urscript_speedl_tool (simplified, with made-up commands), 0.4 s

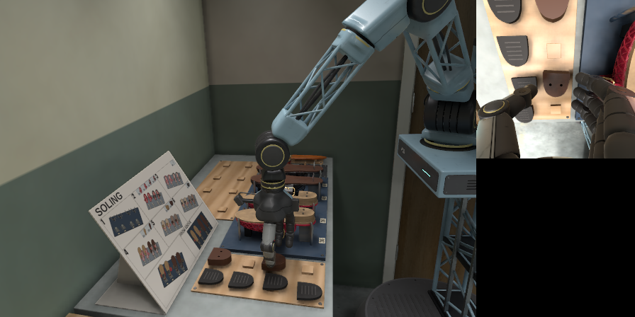R 65 549 815, 0 100 0, 32 0 95, 69, tips 0 -47 176, 30 45 178, 0 45 178, -30 45 178. Camera 604, -2 33 94, 100 6 0

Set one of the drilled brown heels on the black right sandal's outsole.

speedl(in_tool([-0.001, 0.001, 0.055, 0.00, 0.00, 0.00]), a=5)
rq_move(160)
set_thumb([0.000, 0.004, 0.000])
set_index([0.000, -0.005, 0.000])
set_middle([0.000, -0.005, 0.000])
set_ring([0.000, -0.005, 0.000])
